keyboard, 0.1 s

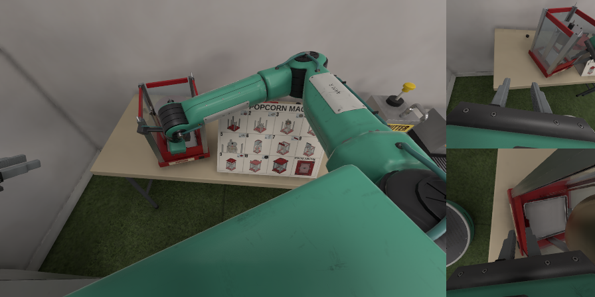R -172 528 391, -22 94 28, -24 -33 92, 19. L -506 389 238, 26 58 78, 95 0 -32, 40. Base. Head -24 54. Camera 678, 0 81 59, 100 0 0

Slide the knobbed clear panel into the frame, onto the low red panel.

R> d6 r16 e1 j1 z8
